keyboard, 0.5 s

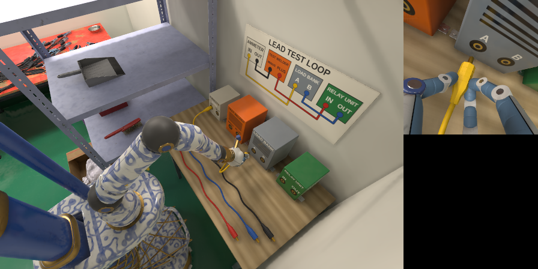R 174 841 482, 57 75 33, 51 0 -86, 10, tips 0 -29 145, 4 2 147, -5 2 147. Base. Camera 1708, -4 79 61, 100 5 0

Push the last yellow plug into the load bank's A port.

> d7 f2 w5 q1 z32
